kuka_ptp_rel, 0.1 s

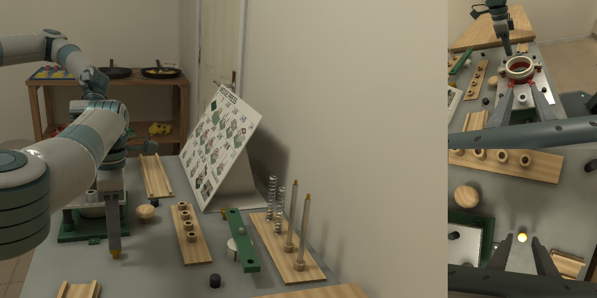R joints 82 44 -88 121 -97 90 -104, 509 -189 854, 0 1 -100, 2 -100 -1, 43. L joints 93 62 -107 128 121 -31 132, 460 99 941, 0 -82 -57, -100 1 0, 40. Torso joints 645. Base. Camera 536 -932 1326, 25 90 -35, 97 -25 4

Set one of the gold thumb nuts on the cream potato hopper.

R: PTP_REL {A1 -0.69, A2 0.00, A3 -0.30, A4 -0.27, A5 -0.73, A6 -0.41, A7 0.24}
